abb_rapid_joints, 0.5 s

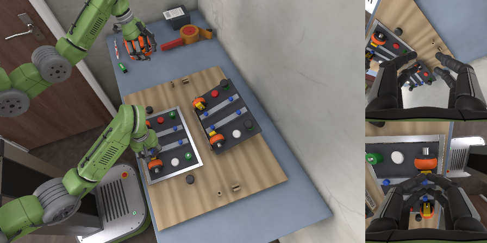R joints -22 -29 70 73 63 -152 -93, 407 -68 105, 0 0 -100, -100 4 0, 0, tips 18 -7 147, 18 8 147, -18 8 147, -18 -6 147. L joints 19 -10 95 36 74 -144 -89, 537 282 249, 22 -22 -95, 70 72 0, 36, tips 18 26 146, 18 -26 147, -18 -26 146, -18 26 147. Torso joints 708. Base. Camera 470 -411 856, 12 48 -87, 93 -37 -8
T_ROB_R: MoveAbsJ [-21.6,-28.7,70.3,72.7,63.4,-151.9,-93.0], vmax, fine, tool0;
T_ROB_R: g_MoveTo 0.0;
T_ROB_R: Set_thumb [18.3,-6.8,146.8];
T_ROB_R: Set_index [18.4,7.5,146.9];
T_ROB_R: Set_middle [-18.4,8.4,147.1];
T_ROB_R: Set_ring [-18.4,-6.2,147.0];
T_ROB_L: MoveAbsJ [19.1,-10.3,94.6,35.7,74.3,-143.8,-88.8], vmax, fine, tool0;
T_ROB_L: g_MoveTo 36.2;
T_ROB_L: Set_thumb [18.4,25.9,146.4];
T_ROB_L: Set_index [18.4,-26.3,146.9];
T_ROB_L: Set_middle [-18.4,-26.4,146.4];
T_ROB_L: Set_ring [-18.4,26.3,146.7];
Set_torso [707.6];
Set_base [0.0,0.0,0.0];

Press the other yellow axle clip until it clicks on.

T_ROB_R: MoveAbsJ [-21.5,-26.7,63.9,75.0,59.6,-147.2,-96.9], vmax, fine, tool0;
T_ROB_R: g_MoveTo 0.4;
T_ROB_R: Set_thumb [18.4,35.4,111.5];
T_ROB_R: Set_index [18.4,-46.3,91.5];
T_ROB_R: Set_middle [-18.4,-46.0,91.2];
T_ROB_R: Set_ring [-18.4,47.6,90.1];
T_ROB_L: MoveAbsJ [19.0,-9.5,94.1,35.4,74.1,-143.7,-88.8], vmax, fine, tool0;
T_ROB_L: g_MoveTo 36.1;
T_ROB_L: Set_thumb [18.4,26.2,147.1];
T_ROB_L: Set_index [18.4,-27.0,147.0];
T_ROB_L: Set_middle [-18.4,-27.1,146.4];
T_ROB_L: Set_ring [-18.4,26.6,146.8];
